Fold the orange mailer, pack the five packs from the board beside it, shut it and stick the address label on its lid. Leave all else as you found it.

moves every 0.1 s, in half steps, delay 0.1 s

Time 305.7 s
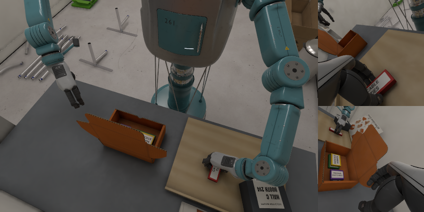C557 R423631346504600492540491409040t515519624i521574625m504574625e394567438 L548674293500600500589500454030t515478624i521433625m504433625e589602340

Lt501481496
hold
hold
L498452500500498500500
L495410503500494500500
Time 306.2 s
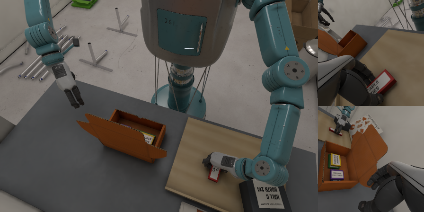C557 R423631346504600492540491409040t515519624i521574625m504574625e394567438 L548674293500600500589500454029t516478624i521433625m504434625e589602340

L486412512500482500500e572454501
L474444521500470500500
L467470526500464500500
L465484527500462502500
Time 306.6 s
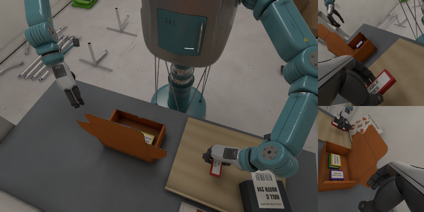C557 R423631346504600492540491409040t515519624i521574625m504574625e394567439 L545658295501600499594499466029t516478624i521433625m504434626e603593341

L465490527500462502500
L467492525502462501500
L467492525500462502500
L465492525500462502500
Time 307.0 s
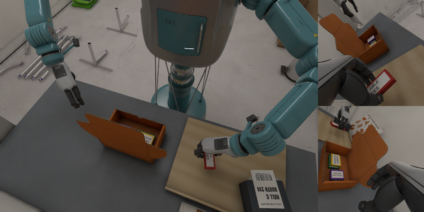C557 R423631346504600492540491409040t515519624i521574625m504574625e394567439 L537655301500600500600500497029t516478624i521433625m504434626e612591344

L465492527500462502500e510476500
L465492527500462500500e503476497
L467494525500460500500
L467494525502460500500
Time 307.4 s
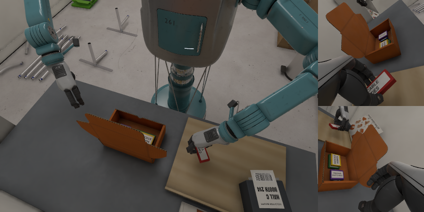C557 R423631346504600492540491409040t515519624i521574625m504574625e394567439 L530654306500600499598500521029t516478624i521433625m504434626e614587344

L465494527502462501500
L461492526500462500500
L455494525500462500500
L446494523500462500500t500481496m501508497
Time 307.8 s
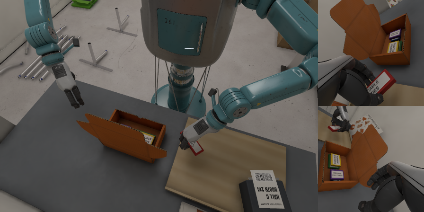C557 R423631346504600492540491409040t515519624i521574625m504574625e394567438 L523653312501600500588499547029t516478624i521433625m504434626e611587342

L434498524500460502500
L424498525499460502500
L417500524498462500500e406520484
L413500523500462500500e394516489
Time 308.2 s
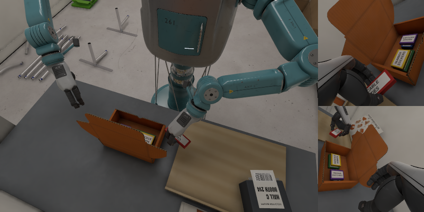C557 R423631346503600492540491409040t515519624i521574625m504574625e394566438 L509652317500600500571500570029t515478625i521433625m504434626e599592339

L413500525500462500500e390518496
L413502525500462500500e388520505
L414520519500466500500e389524517
L420540511500470500500e396528527
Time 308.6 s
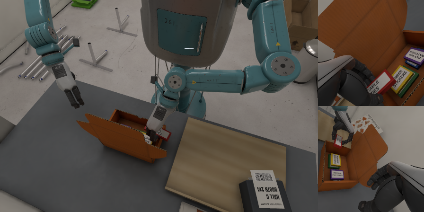C557 R423631346503600492540491409040t515519624i521574625m504574625e394567438 L488653322500600500546500589029t515478625i521433625m504434626e570597339

L445558503498482500500
L470566497
L490562494
L499550496
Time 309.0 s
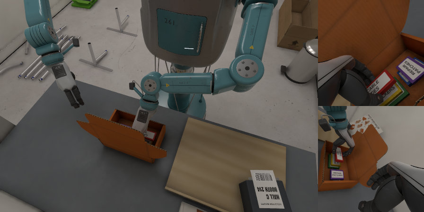C557 R422631346504600492540491409040t515519624i521574625m504574625e394567438 L478663323500600500535500594029t515478625i521433625m504434626e559603343

L500530500
L500510500
hold
hold
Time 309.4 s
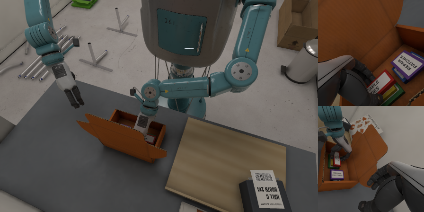C557 R423631346504600492540491409040t515519624i521574625m504574625e394567438 L477670322500600500536500593029t515478625i521433625m504434625e559606345

Lt500490498i500505499m500504499
Lt499500500i500501500m500501500
Lt500501500i500499500m500499500
Lt500501500i500498500m500498500
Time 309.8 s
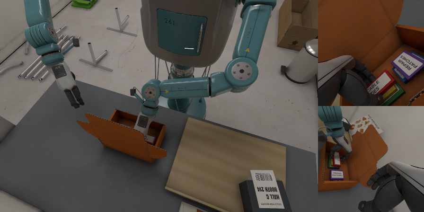C557 R423631346504600492540491409040t515519624i521574625m504574625e394567438 L478670322500600500536500593032t515480625i521433625m504433626e559606345

Lt500501500i500497500m500497500
Lt500502500i500497500m500497500
Lt500507500i500491500m500490500
Lt500507500i500490500m500489500
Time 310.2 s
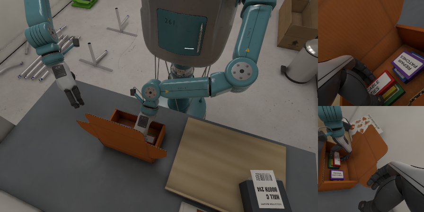C557 R423631346504600492540491409040t515519624i521574625m504574625e394567438 L478670322500600500536500593037t515482625i521429626m504430626e559606345

Lt500504500
hold
hold
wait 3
R476510535498490499500 L501458506t500495500i500502500m500502500
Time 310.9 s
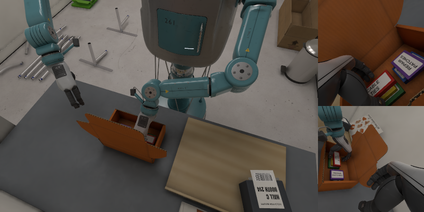C557 R423631346504600492540491409040t515519624i521574625m504574625e394567438 L478670322500600500536500593052t515487625i521420625m504419626e559606345

R451518570495480497500 L507418511t501487499i500506500m500504499e515458478
R441522586493476498500 L520408507504500507500t500495499i500502500m500502499e536456471
R445520579493478498500 L537424501508500515500t500501500i500501500m500502500e563470472
R468512547498486499500 L555452489510500524500m500501500e594490479
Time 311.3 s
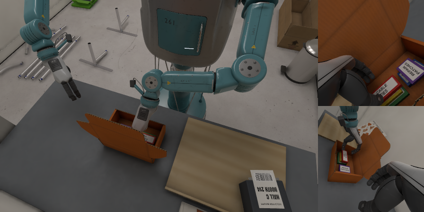C557 R414634357506599489550488414040t515519624i521574625m504574625e392572451 L479657324497600500536501593040t515478624i521424626m504422625e563600341

R490504517 L566474484513500530500
R499500502500498500500 L572486483514500534500
L572488483515500536500
L570490483515500536500
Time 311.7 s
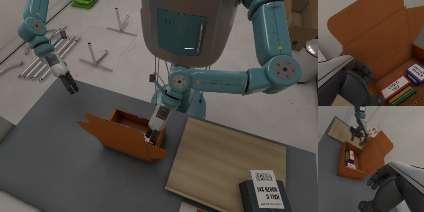C557 R410635364508599488556486418040t515519624i521574625m504574625e392574457 L492649322477597509536500593044t515483625i521423626m504423625e585600339

L569490481514500534500
L567490480514500534500e600490531
L559488480514500534500
L541488476515500536500
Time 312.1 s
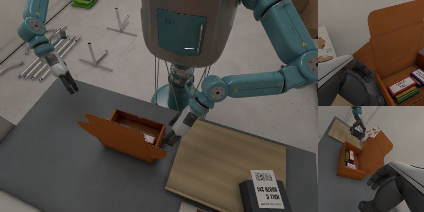C557 R410635364508599488556486418040t515519624i521574625m504574625e392574457 L505647318453587518536500593044t515483625i521423626m504423625e609600345

L522488470513500536500
L510488467512500534500
L504488466514500534500
L502490473511500528500
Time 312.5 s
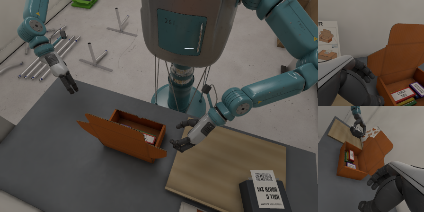C557 R410635364508599488556486418040t515519624i521574625m504574625e392574457 L511643312431567527536500593044t515483625i521423626m504423625e619598349

L499492480507500521500
L498494484508500517500
L500494482508500517500
L498492476507498519500
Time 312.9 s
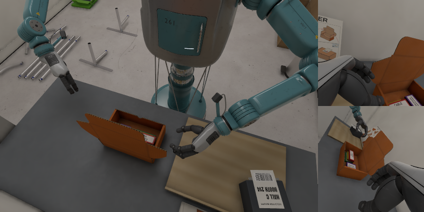C557 R410635364508599488556486418040t515519624i521574625m504574625e392574457 L510641308422555530536500593044t515483625i521423626m504423625e618596348

L498492474508498523500
L496492468510500524500
L488492451508500525500
L480492445507500521500e443550502
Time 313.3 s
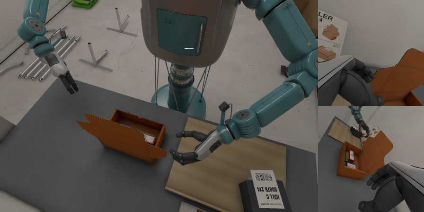C557 R410635364508599488556486418040t515519624i521574625m504574625e392574457 L509638301414538533536500593044t515483625i521423626m504423625e613612353

L485496464e462522495
L495498487501500504500e487506497
R502500500
hold
